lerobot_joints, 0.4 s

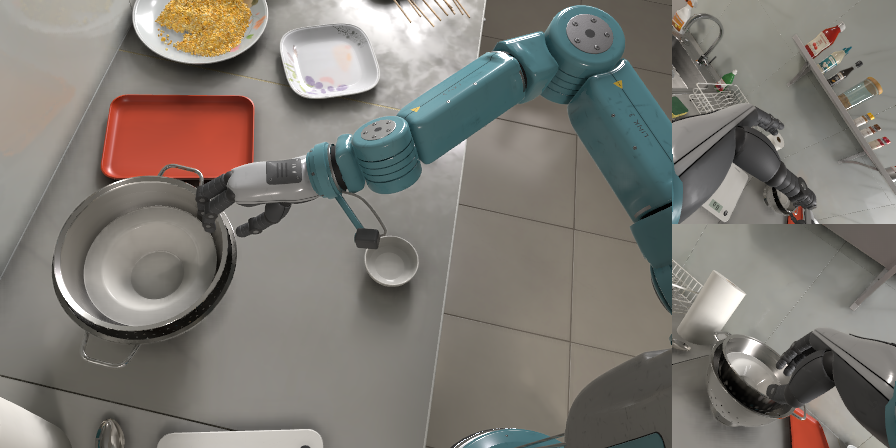R joints -46 101 52 111 40 -37 69, 585 -411 195, 50 3 -87, 86 -12 49, 26, tips 16 26 124, 21 67 125, 4 67 125. L joints 97 28 -27 127 58 -94 146, 429 64 526, 35 -94 1, -91 -34 25, 96, tips 15 12 123, 21 -106 124, 4 -106 125. Torso joints 305. Camera 549 -45 886, -13 -45 -88, -99 14 7
{"right_j1.pos": -45.9, "right_j2.pos": 101.1, "right_j3.pos": 52.0, "right_j4.pos": 111.0, "right_j5.pos": 40.2, "right_j6.pos": -36.9, "right_j7.pos": 68.9, "right_grip.pos": 28, "right_thumb_x.pos": 15.6, "right_thumb_y.pos": 25.9, "right_thumb_z.pos": 124.2, "right_index_x.pos": 21.1, "right_index_y.pos": 67.4, "right_index_z.pos": 125.2, "right_middle_x.pos": 3.7, "right_middle_y.pos": 67.3, "right_middle_z.pos": 124.7, "left_j1.pos": 97.3, "left_j2.pos": 28.5, "left_j3.pos": -26.6, "left_j4.pos": 126.6, "left_j5.pos": 57.7, "left_j6.pos": -93.6, "left_j7.pos": 146.0, "left_grip.pos": 100, "left_thumb_x.pos": 15.1, "left_thumb_y.pos": 11.9, "left_thumb_z.pos": 123.1, "left_index_x.pos": 21.2, "left_index_y.pos": -105.6, "left_index_z.pos": 124.3, "left_middle_x.pos": 4.1, "left_middle_y.pos": -106.1, "left_middle_z.pos": 125.3, "t1.pos": 305.5}

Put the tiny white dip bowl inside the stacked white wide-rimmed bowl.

{"right_j1.pos": -40.4, "right_j2.pos": 96.6, "right_j3.pos": 50.3, "right_j4.pos": 112.6, "right_j5.pos": 52.4, "right_j6.pos": -35.2, "right_j7.pos": 50.4, "right_grip.pos": 52, "right_thumb_x.pos": 15.5, "right_thumb_y.pos": 11.6, "right_thumb_z.pos": 124.2, "right_index_x.pos": 21.2, "right_index_y.pos": 82.0, "right_index_z.pos": 125.2, "right_middle_x.pos": 3.7, "right_middle_y.pos": 81.9, "right_middle_z.pos": 124.7, "left_j1.pos": 97.3, "left_j2.pos": 28.5, "left_j3.pos": -26.6, "left_j4.pos": 126.6, "left_j5.pos": 57.7, "left_j6.pos": -93.6, "left_j7.pos": 146.0, "left_grip.pos": 100, "left_thumb_x.pos": 15.1, "left_thumb_y.pos": 11.9, "left_thumb_z.pos": 123.1, "left_index_x.pos": 21.2, "left_index_y.pos": -105.6, "left_index_z.pos": 124.3, "left_middle_x.pos": 4.1, "left_middle_y.pos": -106.1, "left_middle_z.pos": 125.3, "t1.pos": 305.5}
